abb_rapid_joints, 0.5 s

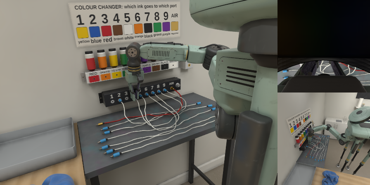R joints 43 105 -81 98 98 -91 57, 764 75 106, 16 0 -99, 0 -100 0, 12. Torso joints 583. Base. Camera -11 360 416, 88 -35 -33, -40 -91 -8
MoveAbsJ [42.6,104.7,-80.9,98.4,98.0,-91.4,57.1], vmax, fine, tool0;
g_MoveTo 11.6;
Set_torso [583.1];
Set_base [0.0,0.0,0.0];

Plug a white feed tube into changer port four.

MoveAbsJ [42.8,104.7,-80.8,98.6,98.0,-91.4,57.3], vmax, fine, tool0;
g_MoveTo 24.8;
Set_base [-0.3,0.0,0.0];
